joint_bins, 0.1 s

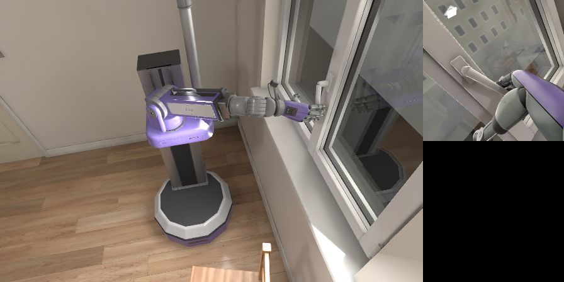R joints -50 106 18 54 -48 27, 337 589 1286, -57 77 -28, 81 59 -1, 93, tips 15 -10 122, 21 101 120, 4 103 123, -13 108 119, -28 102 98. Torso joints 690. Camera 1080 146 1944, -69 4 -72, 15 98 -9

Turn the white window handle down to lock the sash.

127 129 128 126 123 143 255 128 128 128 128 129 128 128 128 128 128 128 128 128 128 128 128
